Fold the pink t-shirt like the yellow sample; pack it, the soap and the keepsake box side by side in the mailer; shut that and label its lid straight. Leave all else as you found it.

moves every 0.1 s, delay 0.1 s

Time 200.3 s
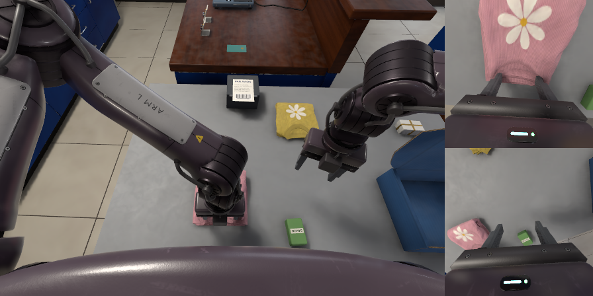C558 R559619305500600500592500461070e620530270 L500647286500600500600500500072e445534308 E500557

L497476497500498500500
L492479498500495500497
L488486500500491500494
L485490502500488500500
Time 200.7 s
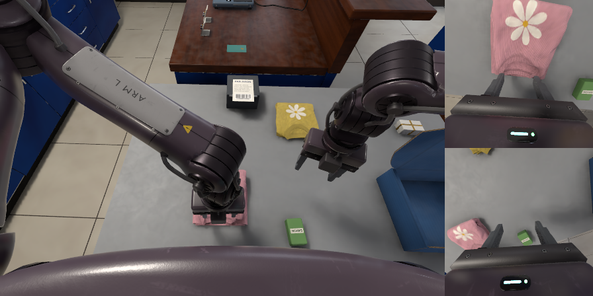C558 R559619305500600500592500461070e620530271 L499638285500600500600500504063e440528307 E500557

L484492502499486500497
L484493502500486500500
L483493502500487500497e483494494
L483492503500487500500e482494493
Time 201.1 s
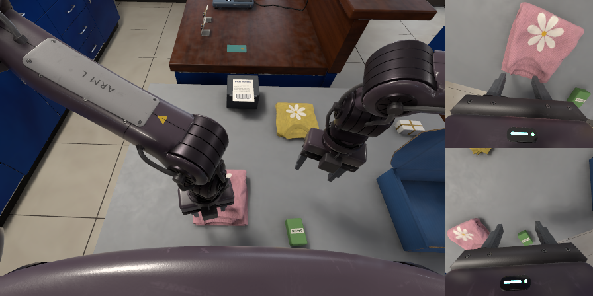C558 R559619305500600500592500461070e620530270 L493634286500600500597500523057e432527305 E500557

L483492502500486500496
L483493502500486500500
L483493502500487500497
L484493503500487500500
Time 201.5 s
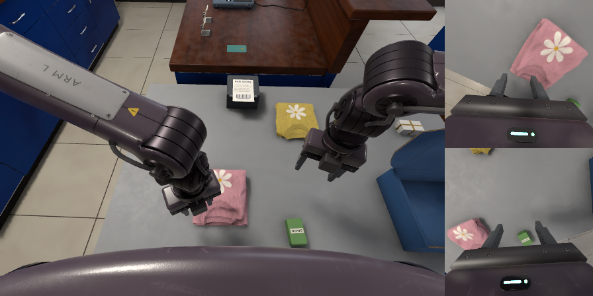C558 R559619305500600500592500461070e620530271 L485631288500600500590500543050e423525302 E500557

L484493502500486500497
L483493502500486501500
L484493502500487501500
L486493502500488500500
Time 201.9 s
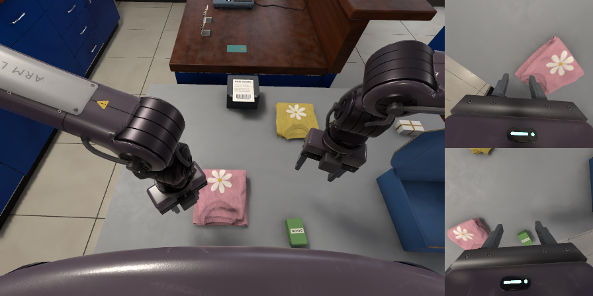C558 R559619305500600500592500461070e621530270 L479628289500600500581500559044e414524298 E500557

L487494502500490500496
L490496501500492500500
L493497500500495500500
L496498500500498500500
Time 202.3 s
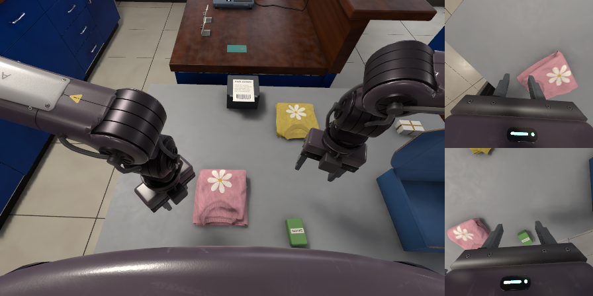C558 R559619305500600500592500461070e621530271 L473626290500600500568500573040e407524294 E500557

L499499500500499500500
hold
hold
Le502497500
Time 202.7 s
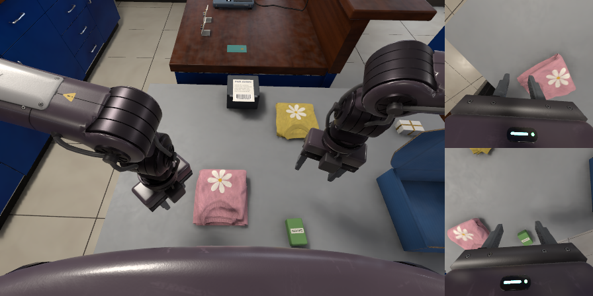C558 R559619305500600500592500461070e621530271 L472625291500600500567500574040e406524293 E500557

R499495499e499496501 L499496498e501493500
R499489499e499489501 L499489498e500488500
R499482499e499482501 L500481499e500483500
R500476498e499479500 L500476499e499479499
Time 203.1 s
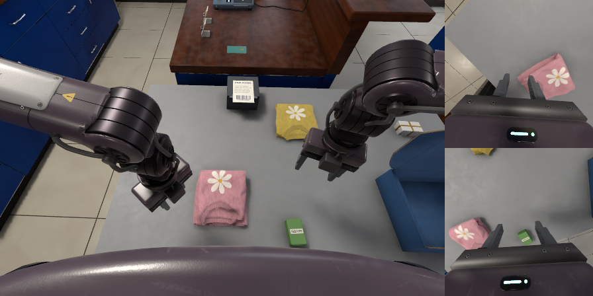C558 R559619305500600500592500461070e621530270 L472625290500600500567500574040e406523293 E500557

R500474498e500479500 L499475499e499478498
R499477499e499480501 L499478499e499480500
R499479499e499479502 L500479499e500481500
R499480500e499480502 L500480499e500481500
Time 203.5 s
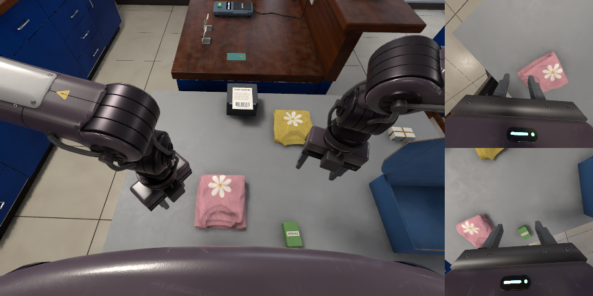C558 R559617305500600500592500461070e621530270 L472623291500600500567500574040e406522293 E500557

R500481499e499481502 L499481499e500482501
R500480499e499480502 L499480499e500481501
R499479499e499479501 L500479499e501479501
R499481499e499480502 L500481499e501481501
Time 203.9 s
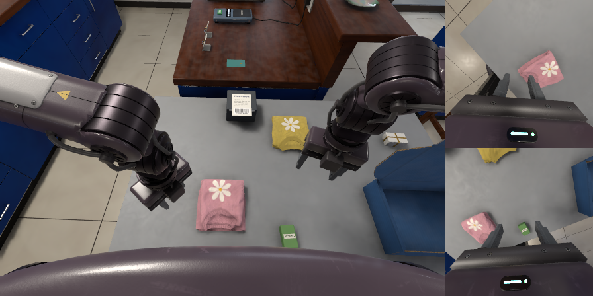C558 R559617305500600500592500461070e621530270 L472623290500600500567500574040e406522293 E500557

R500486498e499482503 L499486499e502484503
R500493499e499489503 L499493499
R499498499
hold
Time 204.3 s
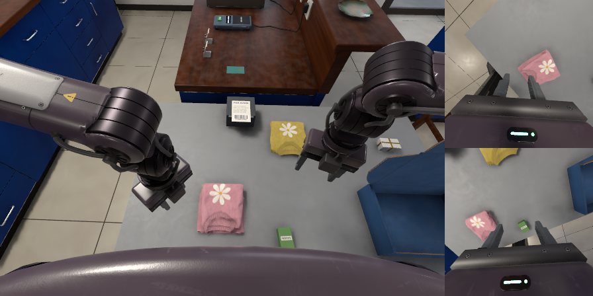C558 R559619305500600500592500461070e621530271 L472625291500600500567500574040e406523294 E500557

hold
hold
R499503497500498500500 L502502501500498500500
R498508495500496500500 L505506505500496500500
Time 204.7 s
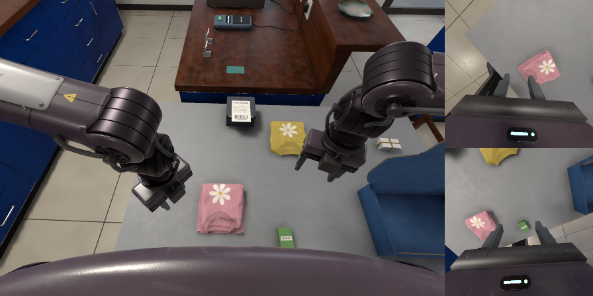C558 R559619305500600500592500461070e621530271 L472625290500600500567500574040e406523293 E500557

R498514492500494500500 L509510509500493500500
R497519490500492500500 L512513512501491500500
R496524489500490500500 L515516515501489500500
R496526487500489500497 L516518517500487500500
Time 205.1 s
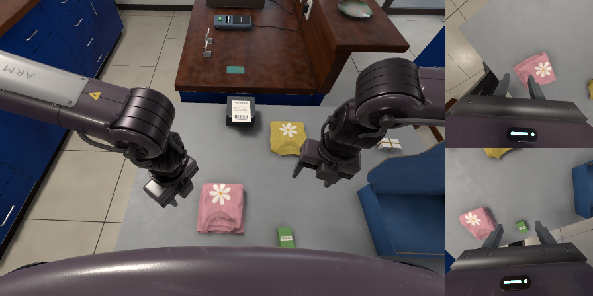C558 R558626302500600500595500469070e621533272 L476630295500600500559500581040e411526297 E500557

R496527486500488500500 L517519517500487500500
R496528486501488500500 L517519517500487499503
R496528486501488500500 L517519517501487499500
R495527486500488500500e500520506 L516519517501487500500
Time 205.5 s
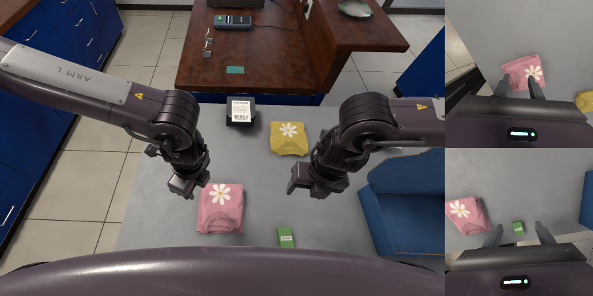C558 R557638297500600500599500487067e619538275 L484638302500600500542500591040e419533303 E500557

R495527485500490500500e500526504 L516520517500487500500
R495527482500492500500e499527503 L517521516500487500500e521516508
R493526478500495500500 L517523514500488500500e523516508
R493525475501498500496e498520504 L517525514501488500500
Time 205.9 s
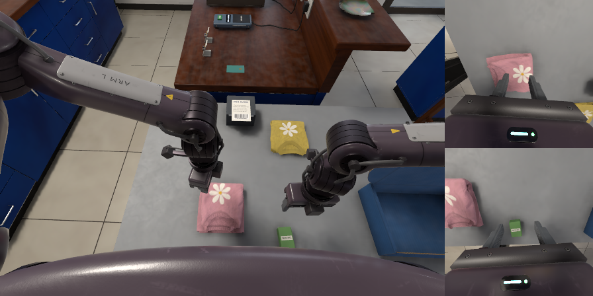C558 R555650290500600500600500502067e619547277 L492647310500600500523500597043e429539307 E500557

R493526473e496523503 L515528513501489499500
R492525475e498525501 L515528512501490499500
R493526481e499525499 L511530509500492500500
R496527486 L507532505500495500500
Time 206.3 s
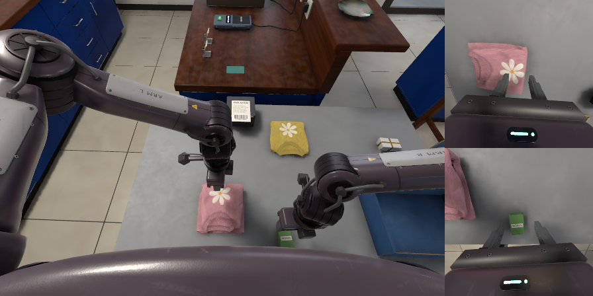C558 R552662279500600500600500504067e617558279 L499660317500600500506500600043e438550309 E500557

R498526492 L503531502501497499500
R498522497 L500527501
R498516499 L499521499
R499511499 L499514499500500500500e507508499
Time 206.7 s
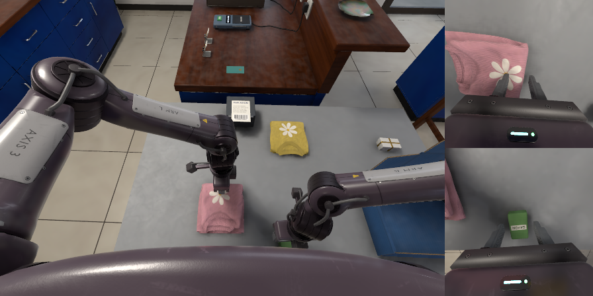C558 R551673276500600500600500504063e615566279 L501672318500600500500500600043e442559309 E500557

R500505500 L499507499e507502500
R500501499 Le503501500
hold
hold
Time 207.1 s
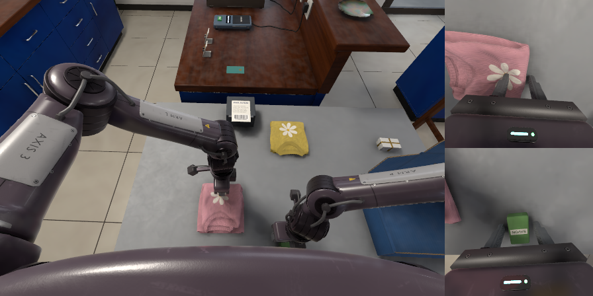C558 R551677276500600501600500504063e615567280 L501677319500600500500500600043e444561309 E500557

hold
hold
R499499500
hold
R498499500
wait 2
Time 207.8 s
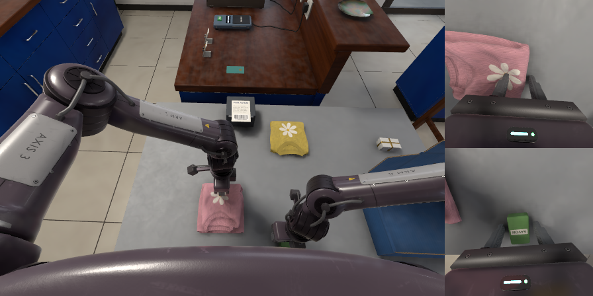C558 R551677276500600501600500504063e615567280 L501677319500600500500500600043e444561309 E500557

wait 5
L499501499501500500491
hold
hold
hold
hold
L499502499500500500497
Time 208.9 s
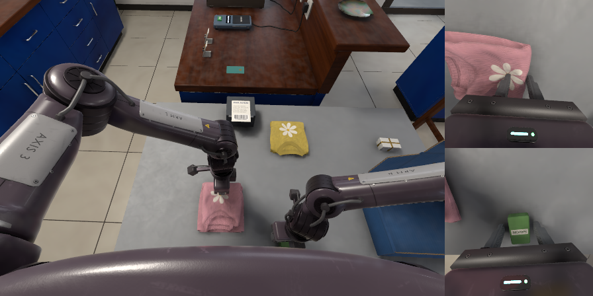C558 R550677276500600501600500504063e614567280 L501677319500600500500500600034e444561309 E500557

hold
hold
L499501500501500500493
hold
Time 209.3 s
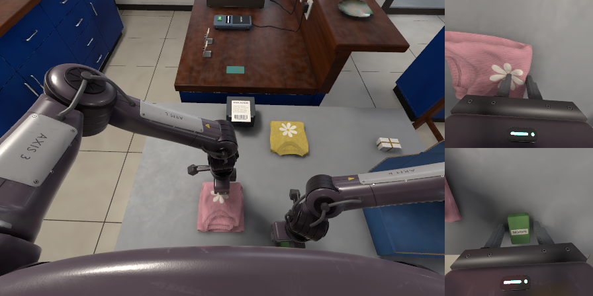C558 R550677276500600501600500504063e614567280 L501677319500600499500501600031e444561309 E500557

hold
hold
L499501499501500500490
L499501499501500500490
hold
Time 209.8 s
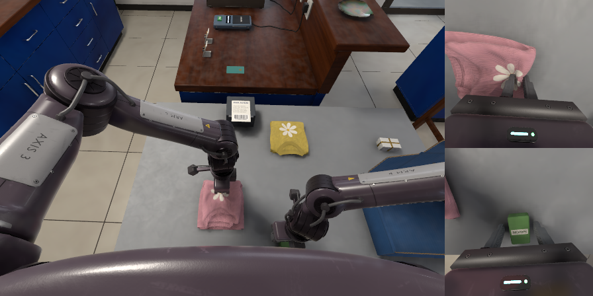C558 R550677276500600501600500504063e614567280 L501677319500600500500500600016e444561309 E500557

hold
L499502499500500499493
hold
L498501499501500500495
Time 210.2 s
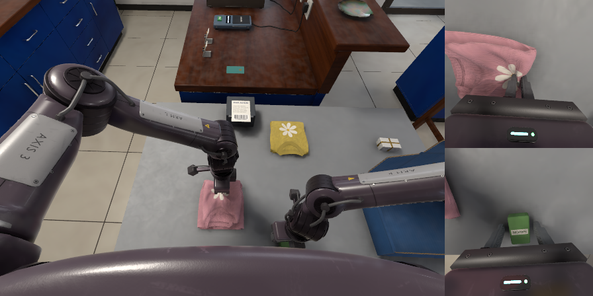C558 R550677276500600501600500504063e614567280 L501677319500600500500500600010e444561309 E500557

L498501500501500500495
hold
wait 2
R499500500500500500496
R500500500
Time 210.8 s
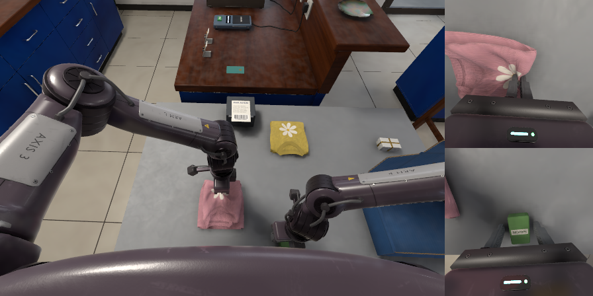C558 R550677276500600501600500504063e614567280 L501677319500600500500500600006e444561309 E500557

R500501499
hold
hold
hold
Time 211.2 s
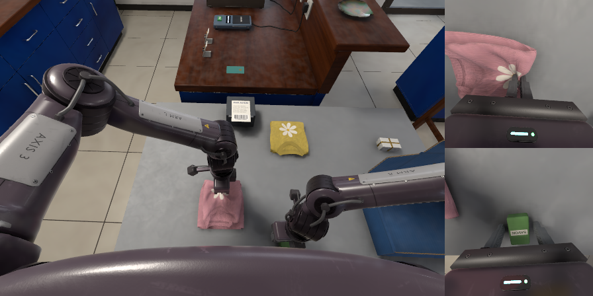C558 R551678276500600500600500504063e615567280 L501677319500600500500500600006e444561309 E500557

R499499499500500500496
hold
R499499500500500500496
hold
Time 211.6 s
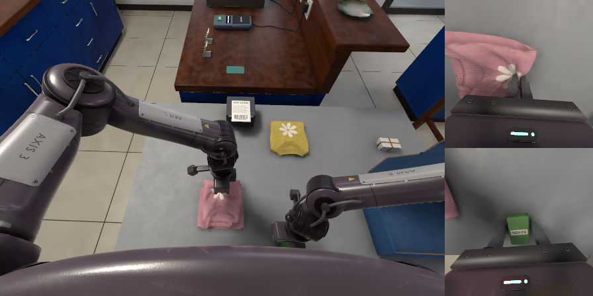C558 R551677276500600500600500504054e615567280 L501677319500600500500500600006e444561309 E500557

R499500500500500500496
hold
R499499499500500500496
hold
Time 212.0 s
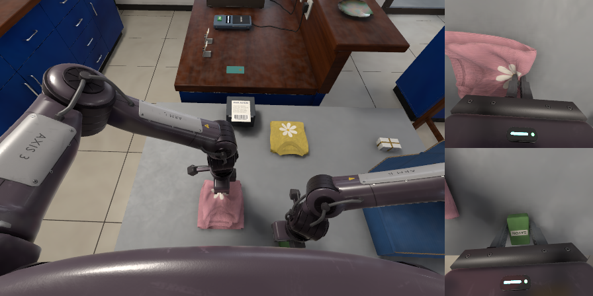C558 R551678277500600500600500504046e615567280 L501677319500600500500500600006e444561309 E500557

R499499499500500500496
hold
R499500499500500500496
R500498499 L498498499
R500496499 L498494498
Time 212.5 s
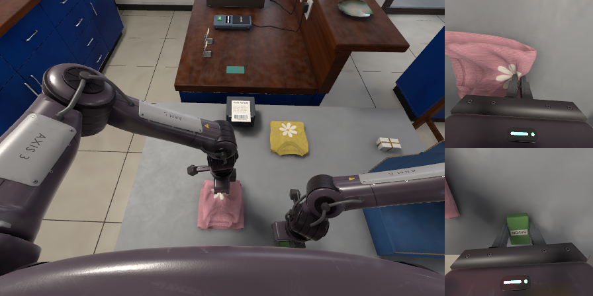C558 R551677276500600500600500504042e615567280 L501677319500600500500500600006e444561309 E500557

R499492500 L499488496
R499489500 L499482495
R499487499 L498478494
R499485499 L499475493
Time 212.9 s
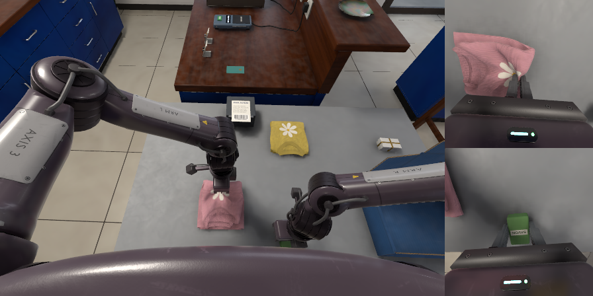C558 R551674276499600500600501504042e616566279 L501671317500600501500499600006e442558309 E500557

R501485500 L499475491
R502485502 L500476489e498485501
R501485503 L499477488
R502485504 L499477487
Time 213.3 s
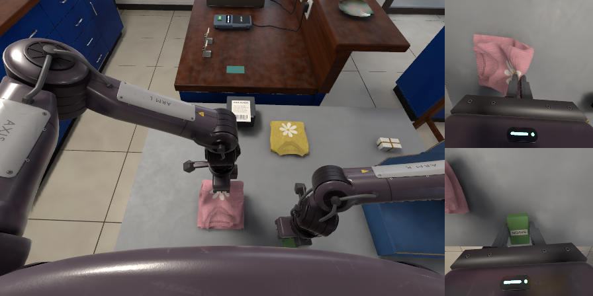C558 R551667277499600500600501504042e618562277 L501660313500600501500499600006e439551309 E500557

R503485505 L499477486
R503486505 L499478484
R503486505e502489498 L499478485
R503486506 L498478486
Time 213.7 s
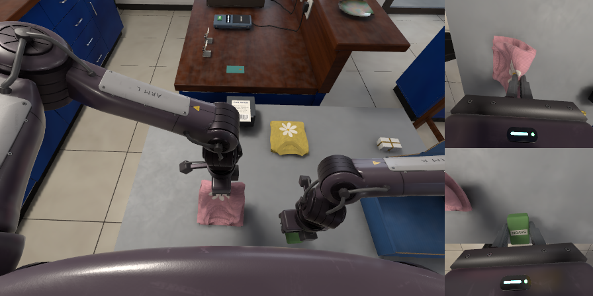C558 R553661279499600500600501504042e620559275 L501651308500600501500499600006e437546309 E500557

R503488507 L498477487
R503489507 L497477487
R503489507 L496476489
R503489506 L495476490
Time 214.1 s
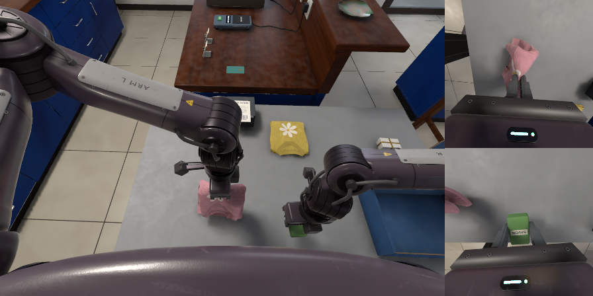C558 R555656283499600500600501504042e621555274 L500641302500600501500499600006e434541308 E500557

R502490505 L494476493e495484496
R502492504 L493476495e495476494
R502494503 L492476497e494473492
R502495502 L491477499e491478492
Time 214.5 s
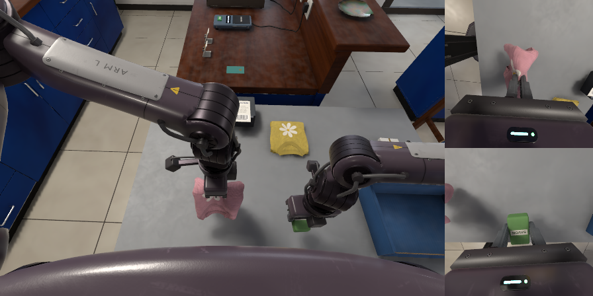C558 R556652286500600500600500504042e622553272 L498630300500600501500499600006e431533306 E500557

R501496501 L490478500
R500496501 L491481500
R500497501 L493486500
R500497500 L495490500
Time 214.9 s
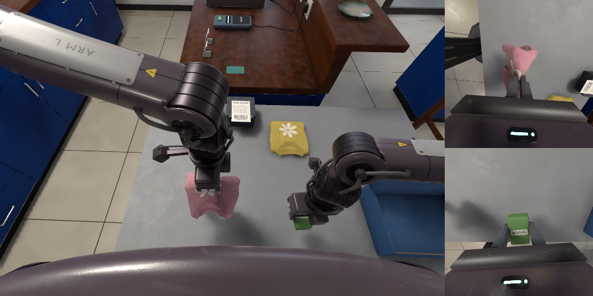C558 R557651287500600500600500504042e623552271 L495621300500600501500499600006e426525303 E500557

L497494500
hold
hold
hold
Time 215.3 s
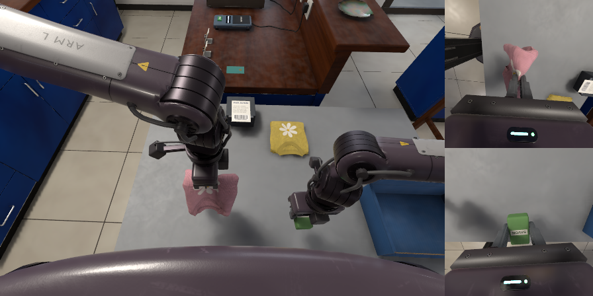C558 R557651287500600500600500504042e623552271 L494619300500600501500499600006e425524302 E500557

hold
hold
hold
hold
